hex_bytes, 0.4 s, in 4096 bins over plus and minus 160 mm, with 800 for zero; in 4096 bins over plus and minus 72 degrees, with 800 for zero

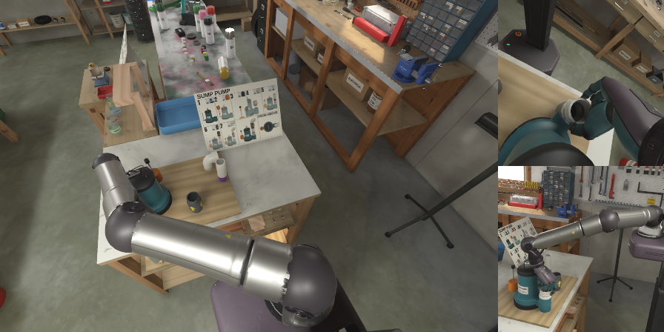R -401 798 381, 1 98 22, 23 21 -95, 30, tips 15 16 124, 14 77 125, 6 45 64, -10 42 58, -21 41 52. Base. Camera 1765, 0 79 61, 100 0 0

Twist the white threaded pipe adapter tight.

8008008007FC80180AD82800800800800800800800800800800800800800800800800800800
